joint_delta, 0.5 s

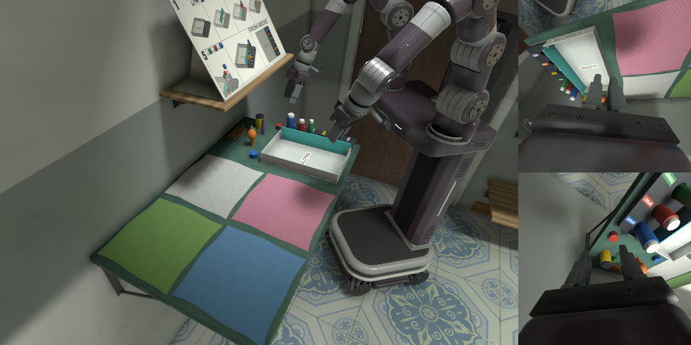R joints 15 12 24 111 28 16 -45, 454 -262 128, 33 4 -94, -9 100 2, 52. L joints 12 12 11 109 30 48 -96, 441 188 216, 16 -34 -93, 90 45 -1, 15. Torso joints 663. Base. Camera 794 890 704, -13 -76 -64, -98 18 -1

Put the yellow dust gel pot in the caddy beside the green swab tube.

R564507596365656573158500 L500500500500500500500500 B500500500
